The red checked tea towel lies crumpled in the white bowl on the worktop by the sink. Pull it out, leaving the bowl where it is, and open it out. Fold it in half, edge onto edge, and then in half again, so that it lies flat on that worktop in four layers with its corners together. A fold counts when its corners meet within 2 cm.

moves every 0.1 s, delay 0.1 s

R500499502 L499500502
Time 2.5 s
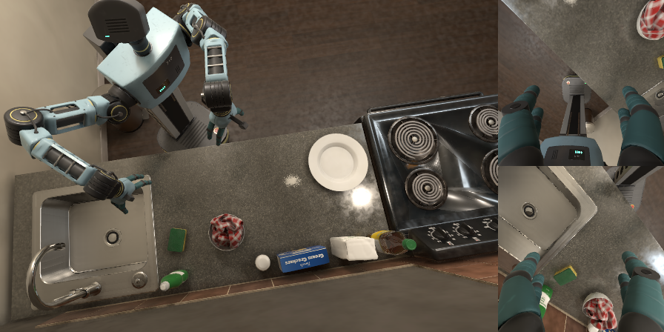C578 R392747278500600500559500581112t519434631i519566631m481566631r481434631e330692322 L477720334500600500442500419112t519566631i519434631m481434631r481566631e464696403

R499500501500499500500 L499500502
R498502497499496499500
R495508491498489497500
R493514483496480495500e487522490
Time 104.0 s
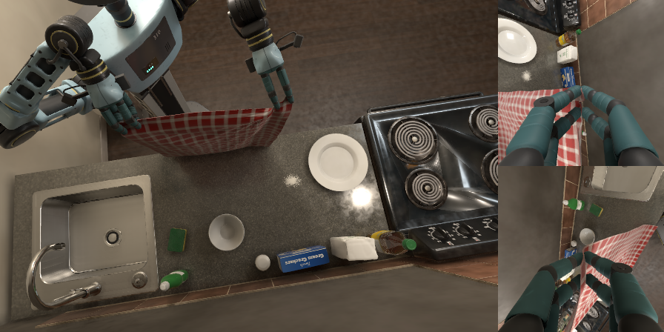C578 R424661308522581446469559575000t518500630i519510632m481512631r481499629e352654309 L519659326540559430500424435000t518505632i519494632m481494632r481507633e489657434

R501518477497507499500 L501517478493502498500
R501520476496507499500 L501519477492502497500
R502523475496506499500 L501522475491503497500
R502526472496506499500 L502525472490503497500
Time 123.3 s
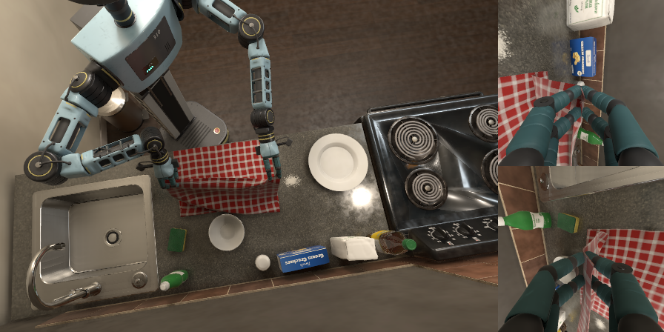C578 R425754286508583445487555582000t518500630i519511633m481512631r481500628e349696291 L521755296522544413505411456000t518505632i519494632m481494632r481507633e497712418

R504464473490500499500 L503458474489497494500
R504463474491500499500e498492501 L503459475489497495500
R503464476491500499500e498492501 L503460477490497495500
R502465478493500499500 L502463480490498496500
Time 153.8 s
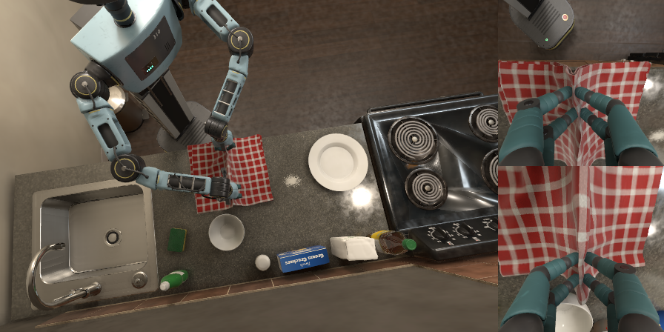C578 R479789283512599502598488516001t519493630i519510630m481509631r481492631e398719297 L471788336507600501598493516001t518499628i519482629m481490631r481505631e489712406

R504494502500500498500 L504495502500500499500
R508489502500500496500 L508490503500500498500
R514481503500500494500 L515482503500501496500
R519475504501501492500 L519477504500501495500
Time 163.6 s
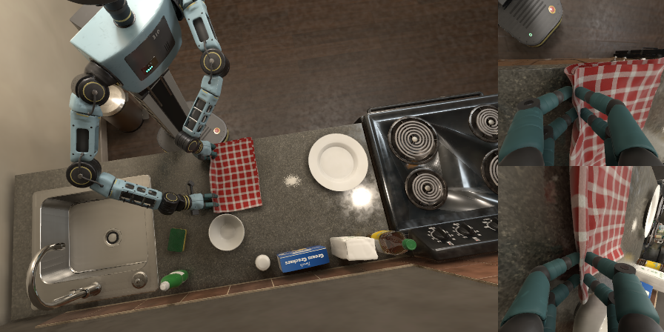C578 R458802276570571511570429511001t519493629i519511630m481510631r481493631e356728295 L453802330529596504594471515000t518499628i519482629m481490631r481505631e466720392

Rt500485502i500511500m500511499r500486500 Lt500522503i500496502m500489500r500516500
Rt500483502i500514501m500514500r500483501 Lt500524503i500493502m500486500r500519500
Rt500484502i500515502m500516501r500482501 Lt500519502i500490502m500484501r500520501
Rt500494501i500508501m500509501r500491501 Lt500507501i500495501m500492501r500509501
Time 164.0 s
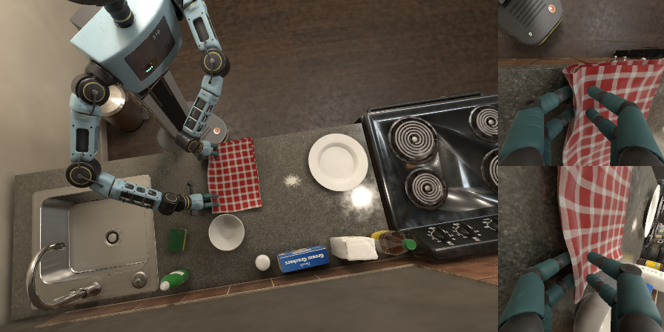C578 R458802276570571511570429511023t519480631i519519631m481518631r481482631e356728295 L453803330529596503594471515024t518520631i519480630m481481631r481518630e467720393

Rt500499500i500502500m500503500r500498500
R499499502t500499500i500503500m500503500r500498500 Lt500502500i500497500m500498500r500502500
R496499501i500502500m500502500 L497498501500500502500t500502500m500498500
R492498501 L494498501499500504500i500497500
R486496500 L489497500499500507500
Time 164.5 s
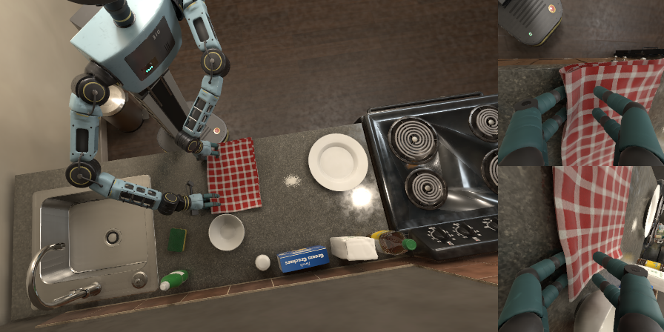C578 R458802276570571511570429511034t519475631i519525631m481525631r481475631e356728295 L453802330529596503595471515034t518525631i519476631m481475631r481525631e467720393

R481495500 L486497500498500509500
R478495499 L483496499498500510500
R477495500t500498500i500503500m500502500r500498500 L483495500498500510500t500502500i500498500m500498500r500502500
R475490502499500501500 L486490501498500510500
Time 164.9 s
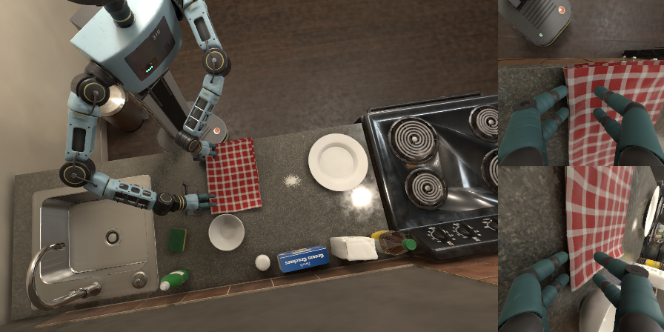C578 R452801275570571510570429511035t519474631i519526631m481526631r481474631e352725295 L449802329520598502597480515036t518526631i519474631m481474631r481526631e468721393

R473484503499500502500t500498500i500502500m500502500 L491484503497500509500m500498500
R470475507499500504500 L496475507496500508500
R468467509499500506500 L502468510494500506500
R469464513499500508500 L512468516493500505500
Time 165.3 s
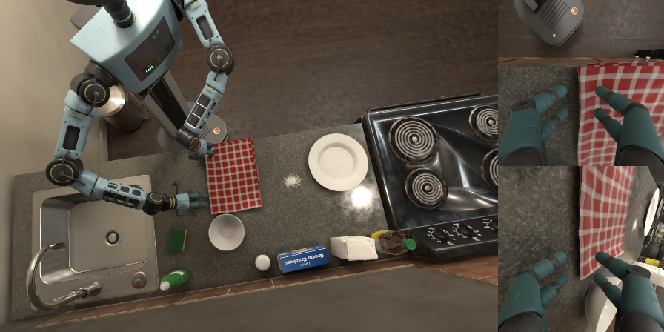C578 R444797275569572510571431512039t519472631i519528631m481527631r481472631e344719295 L445797329510600499598491516039t518528631i519473631m481472631r481528631e473719395

R471463515499500509500 L522473520491500503500
R476464518499500510500 L537482527489501502500
R480465520499500511500 L547490531487501501500
R482466521499500512500 L555494535486500500500
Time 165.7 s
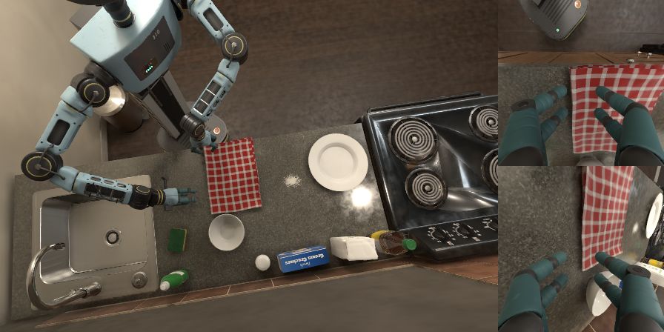C578 R433785279562578508577438512039t519472631i519528631m481528631r481472631e336705297 L451788334506599489599496516039t518528631i519472631m481472631r481528631e486714404

R484467521498500512500 L556496536485500499500
R485472518498499511500 L557496537485500499500
R489478514499499508500 L556497536486500499500
R493486509 L554498534486500499500
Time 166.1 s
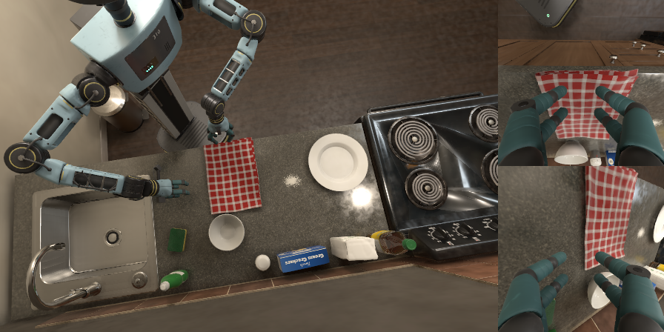C578 R427775286551586506585449514039t519472631i519528631m481528631r481472631e331697300 L469786346506596472599499516039t518528631i519472631m481472631r481528631e501712426

R497493505500500502500 L551501531487500499500
L548504527488500499500
L545506524490500498500
L543507522490500498500e500499541
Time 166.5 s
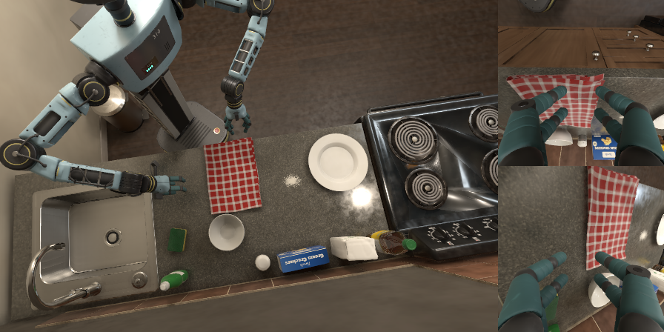C578 R426772288547588506587452514039t519472631i519528631m481528631r481472631e330695300 L487786356507590457599500516039t518528631i519472631m481472631r481528631e507712448

L541507521491500498500
L536506518492500498500
L528505515493500499500
L517503509
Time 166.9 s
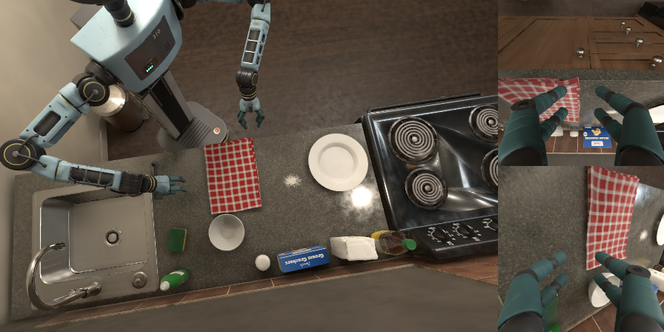C578 R426772288547588506587452514039t519472631i519528631m481528631r481472631e330695300 L501788362508585448599500516039t518528631i519472631m481472631r481528631e506712461

hold
hold
hold
L499499501
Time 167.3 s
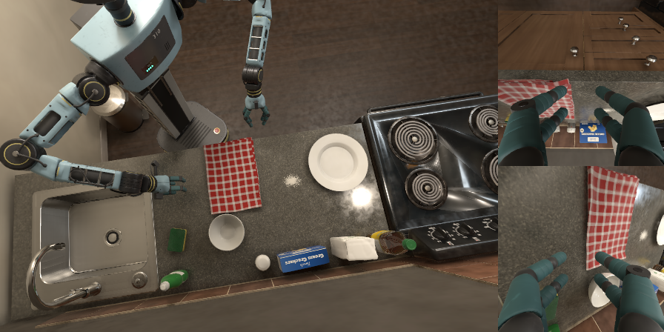C578 R426772288547588506587453514039t519472631i519528631m481528631r481472631e330695300 L505789364509583444599500516039t518528631i519472631m481472631r481528631e506712464

hold
R504502504500500502500t500495500i500505500m500505500r500495500 L499501502498502498500t500495500i500504500m500505500r500496500
R512506508500500504500 L498504504494505494500
R525512513499500507500m500505500 L497510506488511489500i500504500r500496500
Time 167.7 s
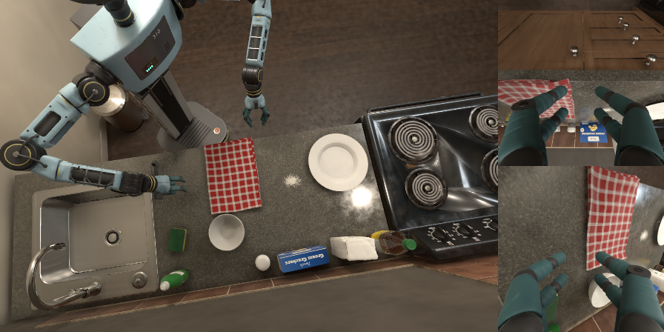C578 R426772288546588506587453514043t519470631i519529631m481529631r481471631e330695300 L505789364509582444599499515036t518526631i519474631m481474631r481527631e505712464

R539519518498500511500 L496514508482516484500i500503499m500504499r500497499
R548522521498500513500 L494517510478520481500t500494498i500509498m500509497r500491498
R550524522497500514500e563559485 L493518510477522480500t501500500i500501500m500500501r500499500
R550523523497500513500 L493519511477522479500t500501500i500499501m500498501r500500501
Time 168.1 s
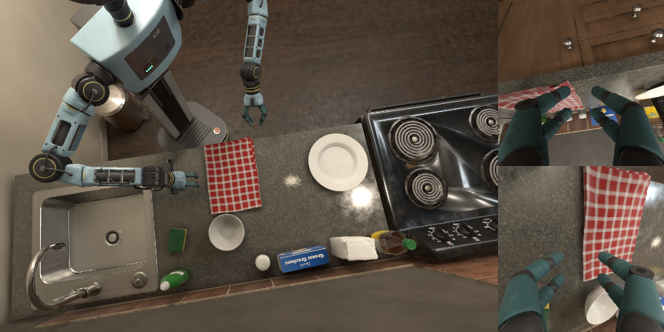C578 R438779293535593506592464515049t519467631i519532631m481533631r481468631e341710295 L504794365511568427598483499025t518521630i519479630m481480630r481521630e502718472

R550524524497500514500 L495520513477522478500
R550525525497500514500 L496520514477521476500
R547526522497500513500 L497519511479517474500m500499500
R542526519497500512500 L495518507484510472500
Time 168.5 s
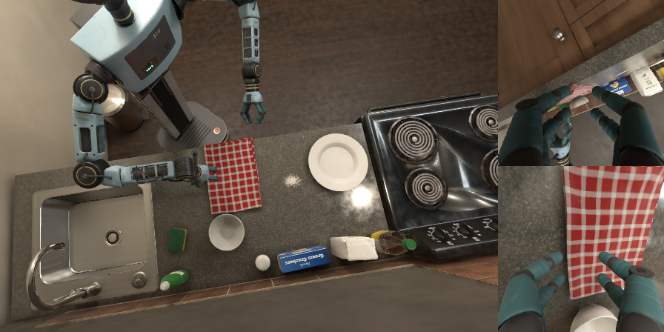C578 R455787301520598503597480516049t519467631i519532631m481533631r481467631e365726293 L501800368504545411588456482030t518523631i519477631m481477631r481523631e491733482

R533525515498500510500 L494517502490501469500
R526524512498500509500 L493516499494494467500
R521523510498500508500 L493516498497490466500
R519522509498500507500 L494517499498487466500
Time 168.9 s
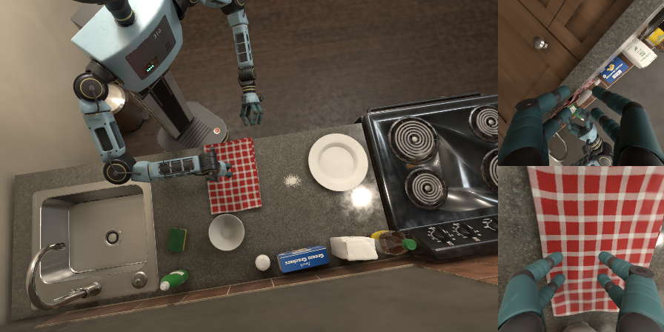C578 R466796306507600501598493516049t519467631i519532631m481533631r481467631e384733298 L500805368514531406566427486030t518523631i519477631m481477631r481523631e477747484

R516519507499500506500 L495517499499487466500
R512514506499500504500 L495518499499486466500
R507508503 L495518498499487465500
R503503502 L494517497499488467500
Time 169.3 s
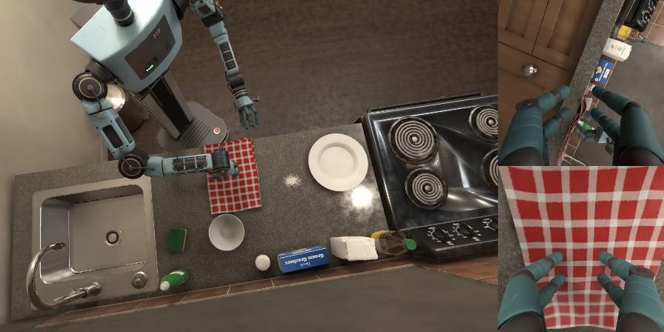C578 R471802308500600500599500516049t519467631i519532631m481533631r481467631e395735303 L499810368537519409534406494030t518523631i519477631m481477631r481523631e453761480

L494513497499490472500
L495509497499492479500e486509476
L497505498499495488500
hold
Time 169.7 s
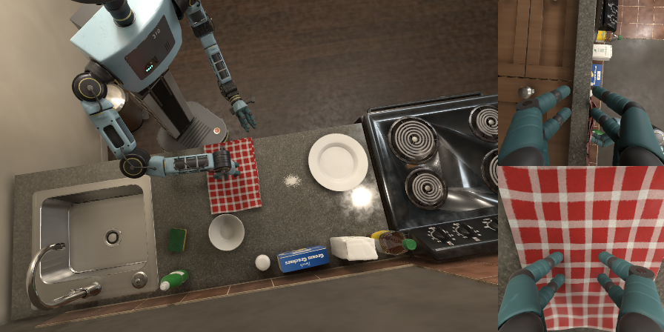C578 R472803308500600499599500516049t519467631i519532631m481533631r481467631e396735304 L498815367550505414504400497030t518523631i519477631m481477631r481523631e442766470

hold
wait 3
R499500500
R499500499 L500499499
hold
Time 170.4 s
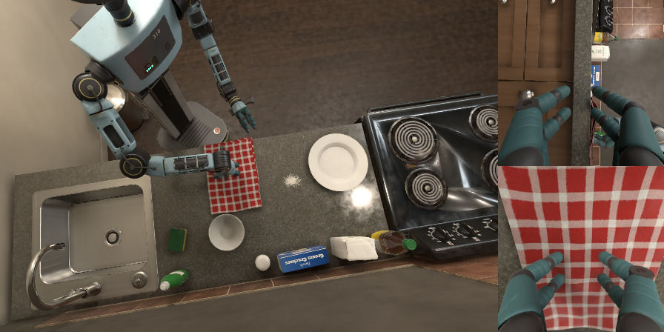C578 R472803308500600499599500516049t519467631i519532631m481533631r481467631e396736304 L498815367551503414502400497030t518523631i519477631m481477631r481523631e442767468

hold
hold
hold
R500501500
R500504500
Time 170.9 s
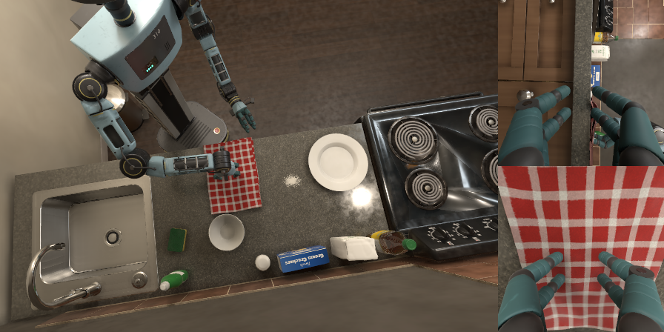C578 R472803308500600499599500516049t519467631i519532631m481533631r481467631e396736304 L498815367551503414502400497030t518523631i519477631m481477631r481523631e442767468

R500506501
R499507501
R499506501
R499504501
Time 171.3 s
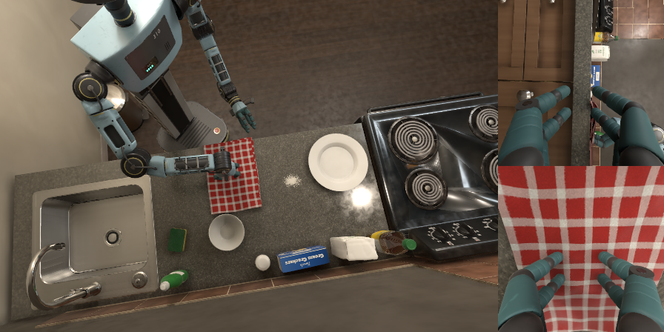C578 R472805308500600499599500516049t519467631i519532631m481533631r481467631e397736305 L498815367551503414502400497030t518523631i519477631m481477631r481523631e442767468

R499502502
R498502504
R498502507i500501500
R498501510
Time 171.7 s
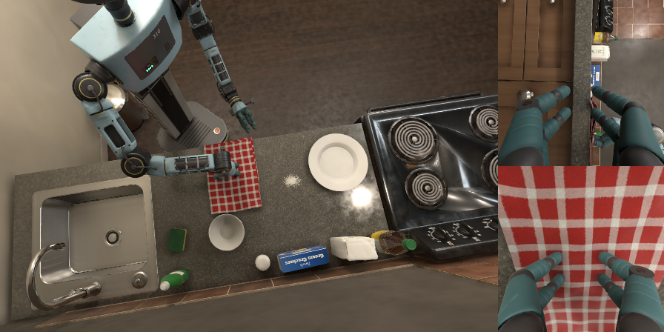C578 R472806308500600499599500516049t519467631i519532631m481533631r481467631e397737305 L498815367551503414502400497030t518523631i519477631m481477631r481523631e442767468

R497501512
R497501513t500499500r500499500
R497501512
R498501510
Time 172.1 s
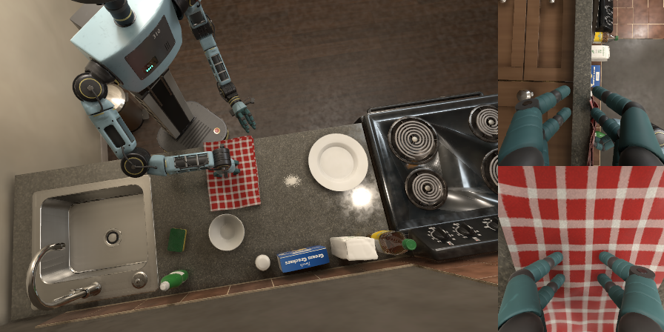C578 R471806311500600499599500516050t519467631i519533631m481533631r481467631e396737305 L498815367551503414502400497030t518523631i519477631m481477631r481523631e442767468

R498501507
hold
hold
R499501502
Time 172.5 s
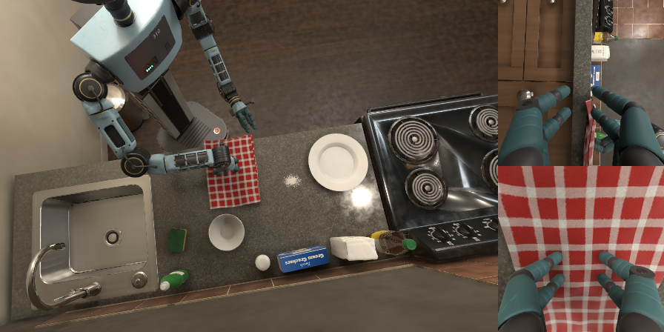C578 R471806313500600499599500516050t519467631i519533631m481533631r481467631e396738305 L498815367551503414502400497030t518523631i519477631m481477631r481523631e442767468

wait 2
L500503499
Rm500501500 L502507497
Ri500501500r500499500 L505514494500500499500e514502485
L507518491e520502480
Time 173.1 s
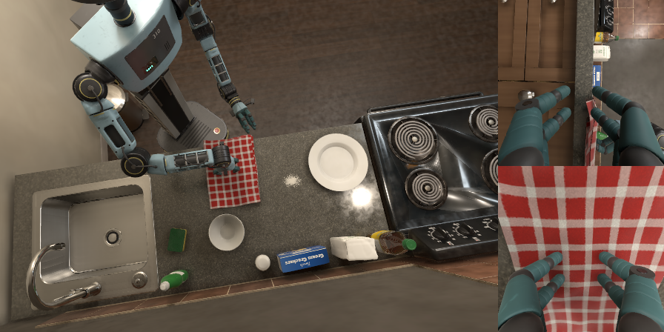C578 R471806314500600499599500516050t519467631i519533631m481533631r481467631e396738305 L498816366551503414502400497030t518523631i519477631m481477631r481523631e442767467

L508521490e523501476
L508522490e522501473
L507519492e518500475
Rt500501500 L506515494e514499479
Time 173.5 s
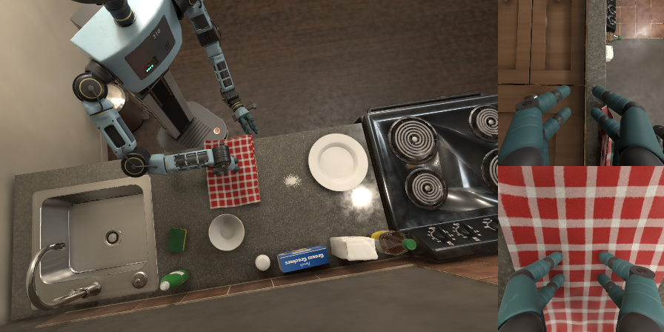C578 R471806314500600499599500516050t519467631i519533631m481533631r481467631e396738305 L501823363551502414501400498030t518523631i519477631m481477631r481523631e449767460

Le508499487
hold
Ri500501501 L500501500
L500500500
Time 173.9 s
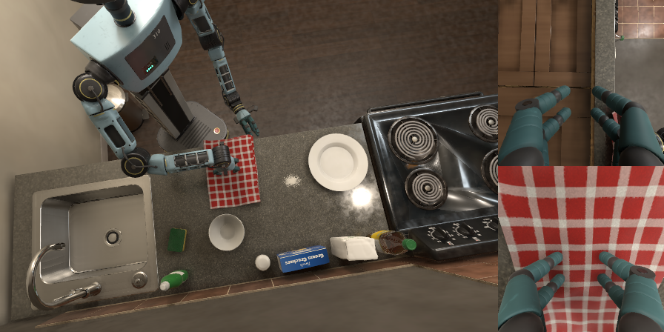C578 R471806314500600499599500516050t519467631i519533631m481533631r481467631e396738305 L502826362551503414501400497030t518523631i519477631m481477631r481523631e452767455

hold
hold
Ri500501500 L499498498
L498496495
L496494490e502499498
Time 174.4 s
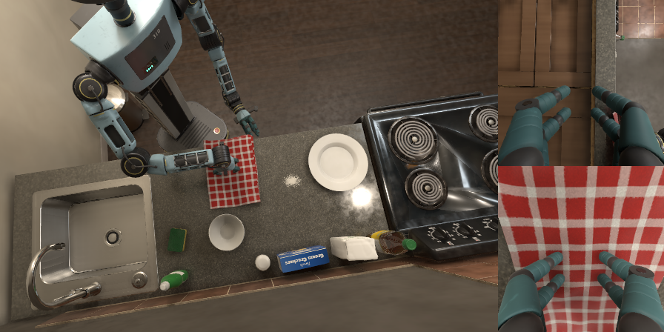C578 R471806314500600499599500516050t519467631i519533631m481533631r481467631e396738305 L502826361551503414501400497030t518523631i519477631m481477631r481523631e453767454

L495492487e504499498
L495490487501499501500e504499500
L495488489e502499504
Rt501500500 L496486493e500500507
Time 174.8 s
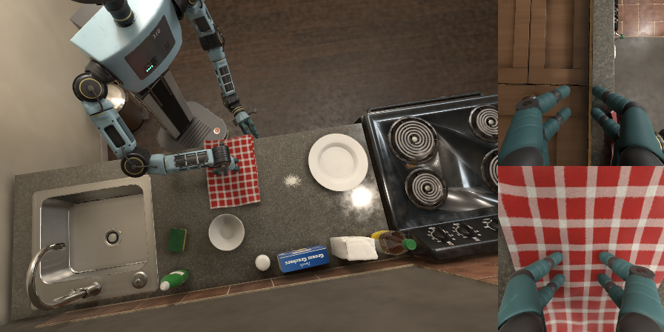C578 R471806314500600499599500516050t519467631i519533631m481533631r481467631e396738305 L501824357552503415502400497030t518523631i519477631m481477631r481523631e453767454

L497485497e498500510
L498485500
L499484500
Rt499500500 L498485500501500501500r500501500
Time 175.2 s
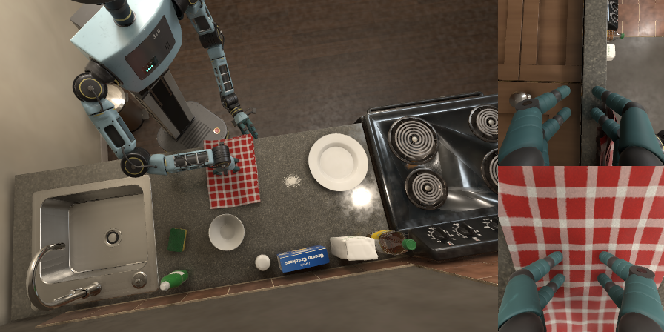C578 R471806314500600499599500516050t519467631i519533631m481533631r481467631e396738305 L500820356552504415502400496030t518523631i519477631m481477631r481522631e453767457

L499485499503500502500
L499486498506500503500
L499486498508500504500
L498488497508500504500r500504501
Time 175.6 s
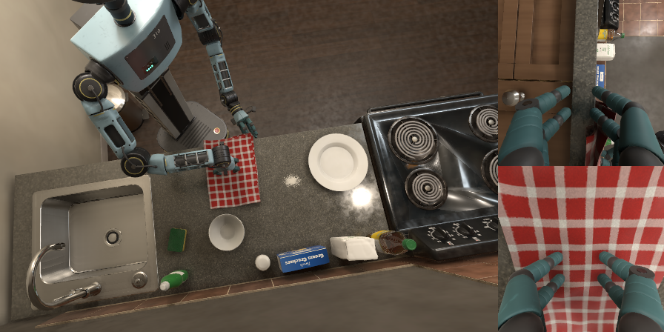C578 R471806314500600499599500516050t518467631i519533631m481533631r481467631e396738305 L500815355552508415504400493030t518523631i519477631m481477631r481520630e450767461

L498490498506500504500r500502501
L499494500
Rt500499500i500501500
L500499501501500500500r500499500
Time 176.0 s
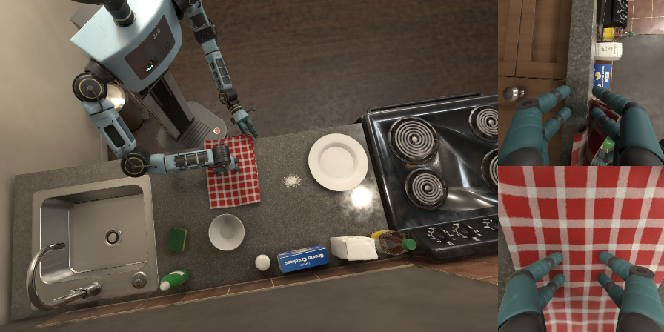C578 R471806314500600499599500516050t518467631i519533631m481533631r481467631e396738305 L500812354551517416509401485030t518523631i519477631m481477631r481524631e445767463

hold
hold
hold
hold
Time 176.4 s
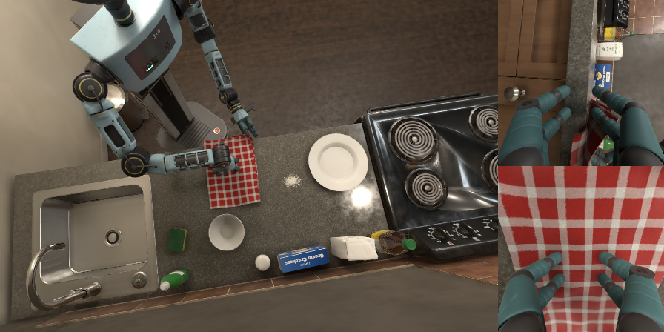C578 R471806314500600499599500516050t518467631i519533631m481533631r481467631e396738305 L500812354551518416509402484030t518523631i519477631m481477631r481523631e444767463

L497500501499495499500t500503500i500497500m500497500r500503500
L494501501498490499500
Rt501500500 L490502501496482498500m500498500
L486503501495477497500i500499500r500501500
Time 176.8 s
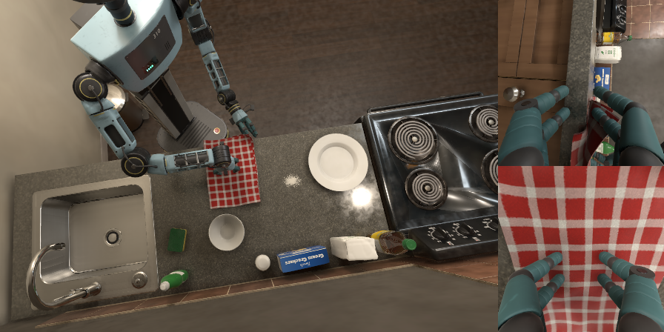C578 R471806314500600499599500516050t518467631i519533631m481533631r481467631e396738305 L499812355557517419509401486035t518525631i519475631m481475631r481525631e441768462

L483503501496477497500
L481503501497480497500
L480502500
L480501499499493499500
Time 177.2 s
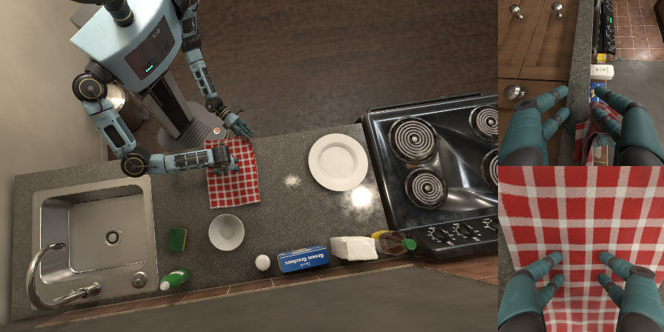C578 R471806314500600499599500516050t519467631i519533631m481533631r481467631e396738305 L494813355575511435508401493036t518526631i519474631m481475631r481526631e428768452

Rt499500500 L479500498
L478500497
L478500497e495499500
L480500497e497500501
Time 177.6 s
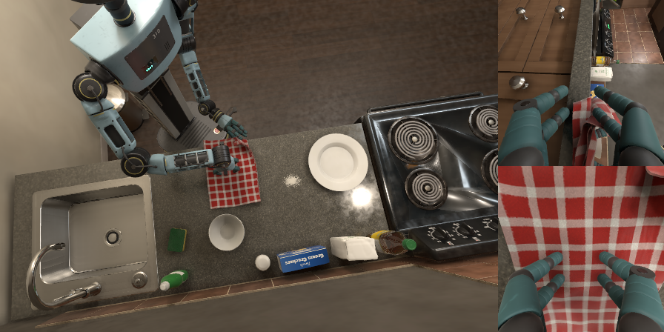C578 R471806314500600499599500516050t518467631i519533631m481533631r481467631e396738305 L487813354578510438508401494036t518526631i519474631m481475631r481526631e423766449

L486500499e506502505
Le516504507
Rt500500501r500499501 Le525505509
Lt500499500i500501500m500502500r500498500e531505509
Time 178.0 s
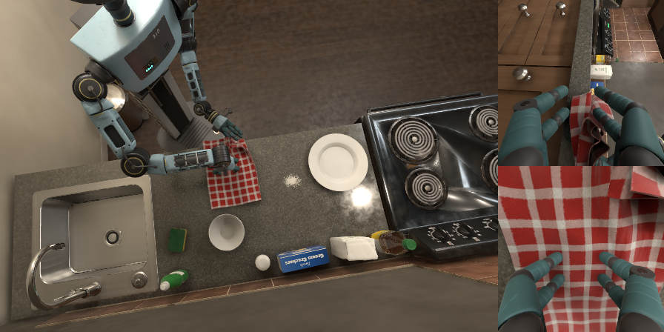C578 R471806314500600499599500516050t518467631i519533631m481533631r481467631e396738305 L483813353578510438508401494036t518526631i519474631m481475631r481526631e424767450

L497500501t500489500i500512500m500511500r500488500
L494499500e514502504
Rr500499500 L493498500t500497500i500505499m500506499r500494499e504500502
L494497500t500490496i500517493m500518493r500480492
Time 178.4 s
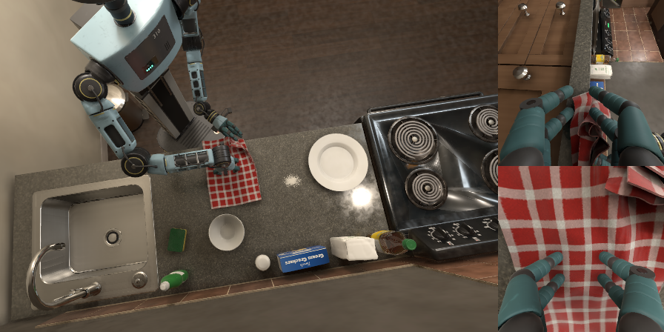C578 R471806314500600499599500516050t518467632i519533631m481533631r481467632e396738305 L482813353578510438508401494018t518517631i519483631m481483631r481520632e431768453

L497496500t500496499i500506498m500507498r500491497
Rt500499500 L498495500t500489496i500516494m500515494r500482493
Rt501499499 L499494501t500501502i500495503m500495503r500503502
L500495501t500499500i500503500m500504499r500495499
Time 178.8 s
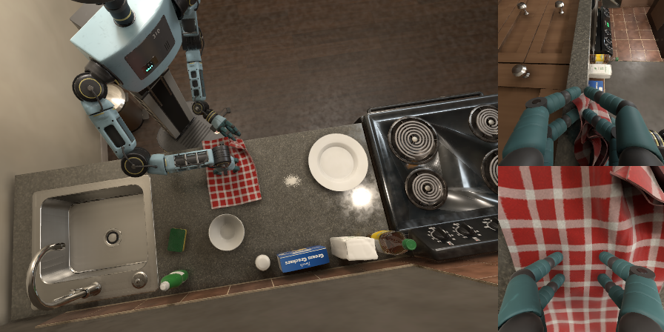C578 R471806314500600499599500516050t518467632i519533631m481533631r481467632e396738305 L481811353577510438508401494000t518510628i519494627m481492628r481509629e431768453

Rr500499499 L500493501502500502500t500505502i500493503m500496502r500504502
L500491500504500505500t500503502i500494503m500495502r500504502
L500487499506500507500i500494502m500494502r500506502
L501483498507500508500t500501501r500503501
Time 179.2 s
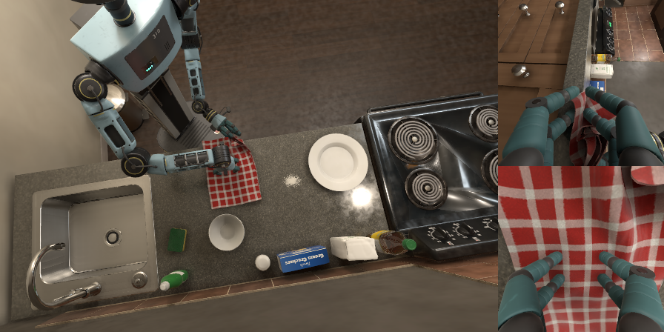C578 R471806314500600499599500516050t519467631i519533631m481533631r481467631e396738305 L481809353577516438513401490011t518514631i519488631m481488631r481513631e427767455

Rt499500500 L502482495506500507500e481496500
L502483493503500504500e488497496
L502486491m500501500
Rr500500501 L502490489m500505499
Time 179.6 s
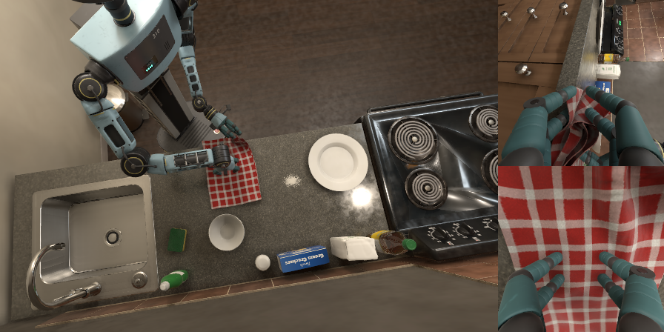C578 R471806314500600499599500516050t518467631i519533631m481533631r481467631e396738305 L481805352576525439519403484012t518514631i519486631m481480632r481514631e422766456

Rt500500501i500501501 L501493488m500509498
Lm500513497
L501496489m500516497
Lm500518496
